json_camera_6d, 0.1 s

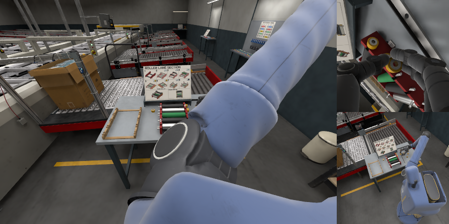R 244 -41 992, -68 42 60, 40 90 -18, 11, tips 0 -18 175, 15 5 172, -15 27 179. Base. Head -74 37. Camera 654, 0 -80 -60
{"arm": {"position": [0.244, -0.041, 0.992], "rotation": [0.616, -0.121, 0.778, 0.403, 0.898, -0.179], "gripper": 0.011, "thumb": [0.000, -0.018, 0.175], "index": [0.015, 0.005, 0.172], "middle": [-0.015, 0.027, 0.179]}, "base": [0.000, 0.000, 0.000], "head": [-1.288, 0.640]}

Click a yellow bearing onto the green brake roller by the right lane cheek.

{"arm": {"position": [0.219, 0.002, 0.972], "rotation": [0.609, 0.112, 0.785, 0.291, 0.889, -0.353], "gripper": 0.000, "thumb": [0.000, -0.007, 0.171], "index": [0.015, 0.007, 0.174], "middle": [-0.015, 0.005, 0.172]}, "base": [0.000, 0.000, 0.000], "head": [-1.287, 0.640]}
